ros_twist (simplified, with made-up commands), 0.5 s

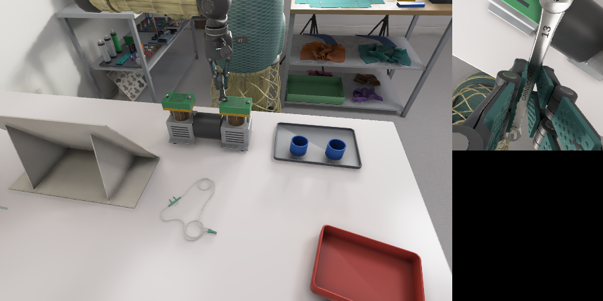R 665 -18 175, 0 1 -100, 19 -98 -1, 13. Base. Camera 1398 125 603, -69 -14 -71, -14 99 -5

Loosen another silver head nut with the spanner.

twist: {linear: {x: 0.008, y: -0.024, z: 0.000}, angular: {x: 0.00, y: -0.01, z: 0.31}}
gripper: {position: 0.000}
cmd_vel: {linear: {x: 0.000, y: 0.000}, angular: {z: 0.000}}
